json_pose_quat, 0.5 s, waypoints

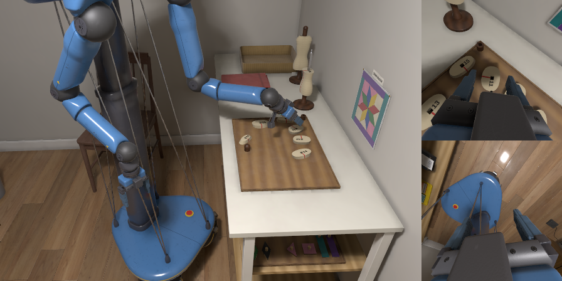R 92 -216 732, 0 0 -100, -27 -96 0, 94. L 529 394 878, 34 62 -71, 88 -47 0, 69. Base. Camera 835 -899 1683, -40 71 -58, 88 48 -3
{"right": {"position": [0.092, -0.216, 0.732], "rotation": [0.000, -0.991, 0.135, 0.000], "gripper": 0.094}, "left": {"position": [0.529, 0.394, 0.878], "rotation": [0.196, -0.792, -0.476, -0.330], "gripper": 0.069}, "base": [0.000, 0.000, 0.000]}

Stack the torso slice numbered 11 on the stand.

{"left": {"position": [0.530, 0.391, 0.871], "rotation": [0.193, -0.796, -0.468, -0.331]}}
